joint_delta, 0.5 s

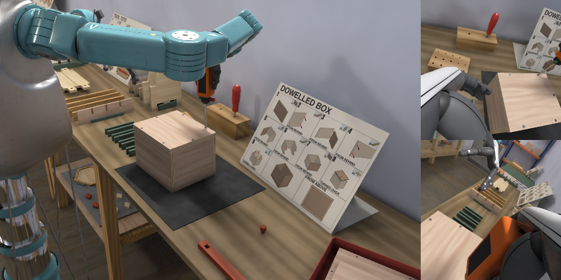R joints 56 82 -52 82 125 -83 -62, 380 -447 298, -14 14 -98, 48 88 5, 32, tips -3 22 121, 21 67 124, 6 72 127. L joints 70 9 -75 90 81 -59 79, 370 -161 288, -62 -58 -52, -78 37 51, 96, tips 16 13 123, 21 -104 125, 4 -106 126. Torso joints 459. Base. Camera -672 -934 739, 80 35 -48, 41 -91 1

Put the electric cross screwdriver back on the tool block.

R515506515516497483527488t520536490i499486496m498480493 L500502500504500500502499t500500500i500498500m500500500 B500500500
